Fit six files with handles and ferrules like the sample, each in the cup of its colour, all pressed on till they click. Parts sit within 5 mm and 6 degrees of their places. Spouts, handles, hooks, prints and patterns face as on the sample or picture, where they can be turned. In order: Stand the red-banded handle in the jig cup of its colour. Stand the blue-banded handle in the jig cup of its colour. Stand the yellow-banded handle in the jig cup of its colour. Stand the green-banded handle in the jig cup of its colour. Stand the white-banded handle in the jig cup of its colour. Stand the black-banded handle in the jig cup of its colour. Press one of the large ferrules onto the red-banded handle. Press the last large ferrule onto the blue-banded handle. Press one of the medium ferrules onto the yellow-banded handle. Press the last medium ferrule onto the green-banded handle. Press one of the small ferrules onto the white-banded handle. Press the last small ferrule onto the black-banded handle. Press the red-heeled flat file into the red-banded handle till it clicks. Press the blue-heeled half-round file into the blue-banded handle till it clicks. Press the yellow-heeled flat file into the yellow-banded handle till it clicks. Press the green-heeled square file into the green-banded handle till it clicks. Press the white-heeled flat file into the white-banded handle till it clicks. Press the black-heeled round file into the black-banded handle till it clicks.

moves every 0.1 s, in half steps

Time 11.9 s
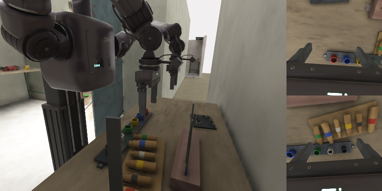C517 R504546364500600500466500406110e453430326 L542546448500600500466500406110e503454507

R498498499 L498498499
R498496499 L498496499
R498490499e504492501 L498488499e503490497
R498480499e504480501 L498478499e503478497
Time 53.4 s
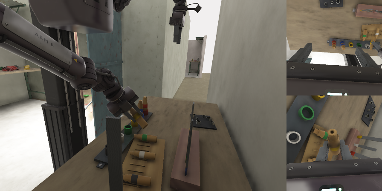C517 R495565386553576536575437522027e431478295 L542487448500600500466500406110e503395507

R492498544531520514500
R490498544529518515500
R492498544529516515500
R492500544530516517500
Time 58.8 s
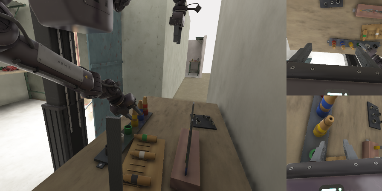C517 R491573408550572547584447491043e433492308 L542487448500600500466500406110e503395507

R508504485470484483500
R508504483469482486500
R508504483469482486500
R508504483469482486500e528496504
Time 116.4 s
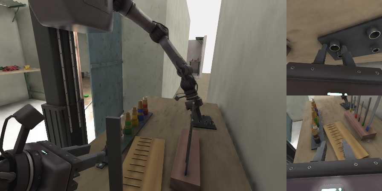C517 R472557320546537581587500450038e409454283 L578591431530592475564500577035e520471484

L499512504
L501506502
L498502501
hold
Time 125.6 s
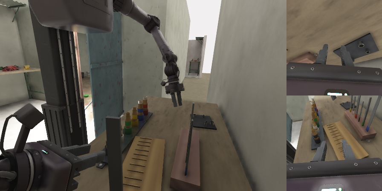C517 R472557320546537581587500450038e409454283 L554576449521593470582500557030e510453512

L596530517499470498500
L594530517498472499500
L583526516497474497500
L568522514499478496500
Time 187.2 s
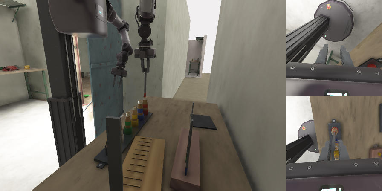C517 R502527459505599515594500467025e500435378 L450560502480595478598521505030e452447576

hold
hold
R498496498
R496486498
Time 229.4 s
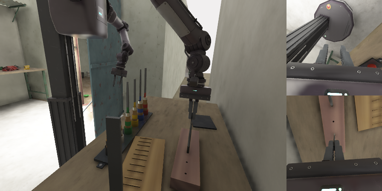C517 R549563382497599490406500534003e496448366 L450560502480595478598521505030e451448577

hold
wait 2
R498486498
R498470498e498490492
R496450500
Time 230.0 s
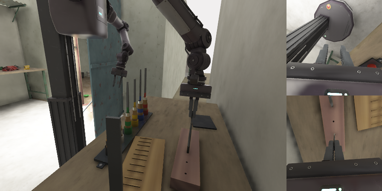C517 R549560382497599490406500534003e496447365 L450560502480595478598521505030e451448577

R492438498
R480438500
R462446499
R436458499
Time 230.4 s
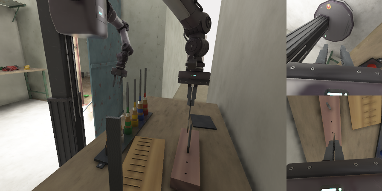C517 R545548382497599490406501534003e493438357 L450560502480595478598521505030e451448577

R414470500
R400478500
R394482502
R390484502
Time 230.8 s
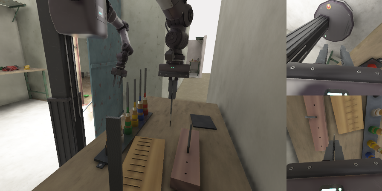C517 R524542382497599490406501534003e483434343 L450560502480595478598521505030e451448577

R388484502
R390484502
R392484502e461492467
R392484502
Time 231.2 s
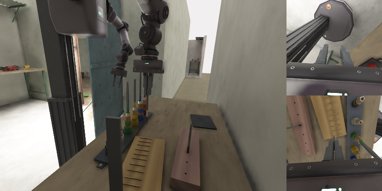C517 R503539383497599490406501534003e473433333 L450560502480595478598521505030e451448577

R392484502
R402484502
R418486502
R442492501
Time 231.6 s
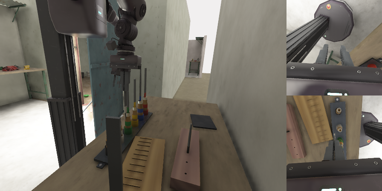C517 R480535383497599490406501534003e463433327 L449560502480595478598521505030e452448577

R464496501
R482496502
R494498500
hold
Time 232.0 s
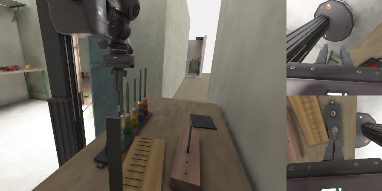C517 R475535383497599490406500534003e462434326 L450560502480595478598521505030e452448577

hold
R496508500
R496516500
R498520500
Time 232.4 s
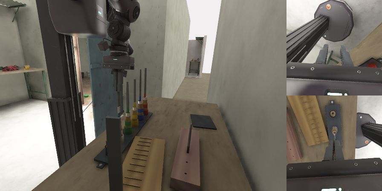C517 R475537383497599490406500534003e462435327 L450560502480595478598521505030e452448577

R500520498
R498522498
R498526500
R498528500e504522504
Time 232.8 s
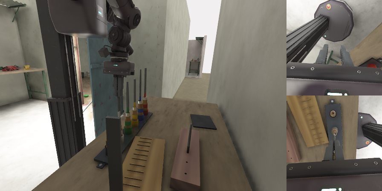C517 R475542383497599490406500534003e463437327 L450560502480595478598521505030e452448577

R498530500e502524502
R498528500e504520504
R498524500e502518504
R498524498e498520502
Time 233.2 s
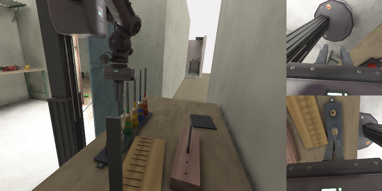C517 R475546384497599490406500533003e464441328 L449560502480595478598521505030e451448577

R498528498e496522500
R498528496502500500500
hold
R496518494
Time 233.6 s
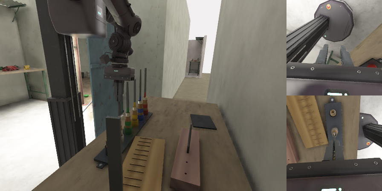C517 R475547384497599489406501533003e463442328 L449560502480595478598521505030e452448577

R496506494
R496492496
R496480498
R496472500
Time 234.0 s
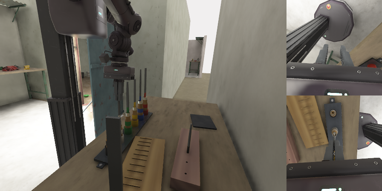C517 R475545383497599490406500533003e462442327 L450560502480595478598521505030e451448577

R496476500
hold
R498496500
hold
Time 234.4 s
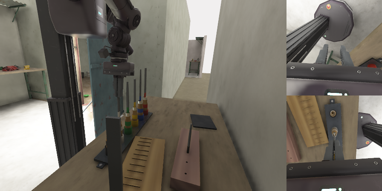C517 R475542383497599490406500533003e461440326 L449560502480595478598521505030e451448577

hold
R498504500
R498512500
R498516500
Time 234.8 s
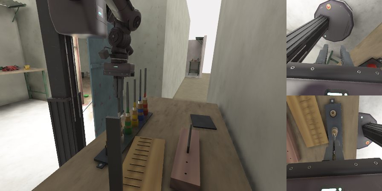C517 R475543383497599490406500533003e461441326 L450560502480595478598521505030e451448577

R498516500
R498512500
R498508500500500500523
R498504500
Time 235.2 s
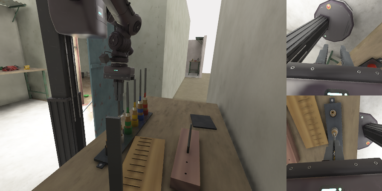C517 R475546383497599490406500533003e462442327 L450560502480595478598521505030e451448577

hold
hold
hold
hold
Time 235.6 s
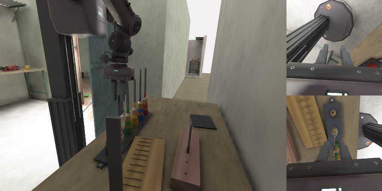C517 R475546383497599490406500533026e462442327 L450560502480595478598521505030e451448577

R498498500
R498488500
R498476498
R500460498
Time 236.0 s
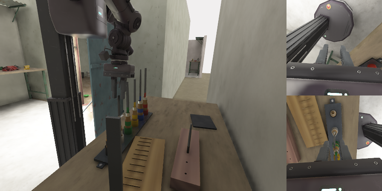C517 R475543383497599490406500533026e461441326 L450560502480595478598521505030e451448577

R506452496
R522460490
R538476485
R561496477e510488504
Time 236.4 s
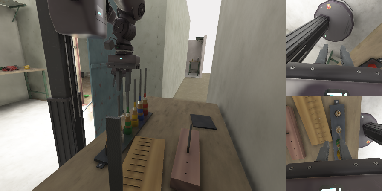C517 R482535381497599490406500533026e459438325 L449560502480595478598521505030e451448577

R579514470e518494508
R587524466e526496513
R589526466
R589526466
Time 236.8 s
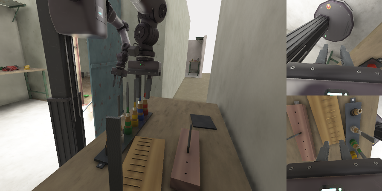C517 R499540374496599490406500533026e464437328 L450560502480595478598521505030e451448577

R589526466
R591526464
R589526466
R589526466
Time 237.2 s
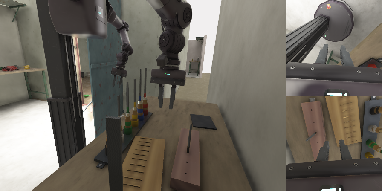C517 R522547366496599490406499533026e473439334 L450560502480595478598521505030e451448577

R587526466
R579522470
R565518475
R542512483
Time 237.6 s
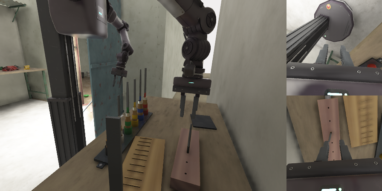C517 R537552360496599490406499533026e482443342 L450560502480595478598521505030e451448577

R524506489
hold
R500498498
hold
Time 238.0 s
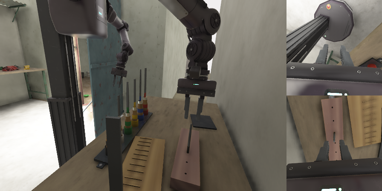C517 R540553359496599490406500533026e484444344 L450560502480595478598521505030e451448577

hold
R498512500
R498526500
R498534500
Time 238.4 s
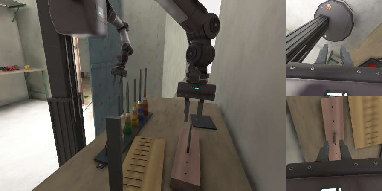C517 R541555359496599490406500533026e484445345 L450560502480595478598521505030e451448577

R498534500
R496528500
R496520500
R498512500
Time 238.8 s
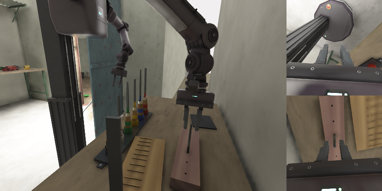C517 R541562359496599490406500533026e485449348 L450560502480595478598521505030e451448577

R498508500
hold
hold
R498498500500500500474
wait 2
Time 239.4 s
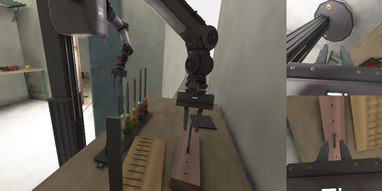C517 R541563359496599490406500533026e486450348 L450560502480595478598521505030e451448577

hold
hold
hold
hold
hold
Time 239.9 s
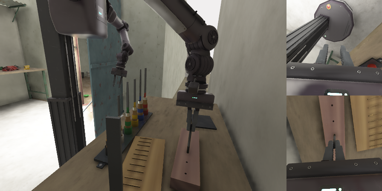C517 R541563359496599490406500533005e486450348 L450560502480595478598521505030e451448577

R496486498
R496470498
R496452500
R494440500
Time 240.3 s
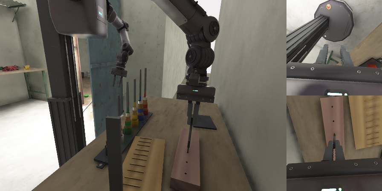C517 R540556359497599490406500533005e484446346 L450560502480595478598521505030e451448577

R482438502e484460478
R464444503
R438458505
R418470506
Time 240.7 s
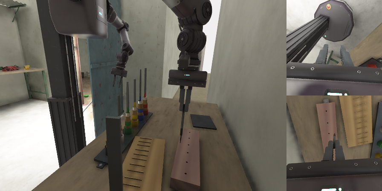C517 R531545359497599490406500533005e478439338 L450560502480595478598521505030e451448577

R402478508
R394480508
R392484510
R394484510
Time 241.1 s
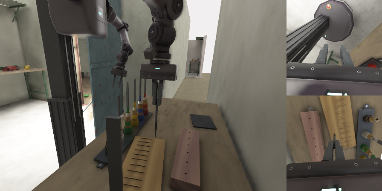C517 R511541361497599490406500533005e463437327 L449560502480595478598521505030e451448577

R394482510
R394482510
R392484510
R394484510
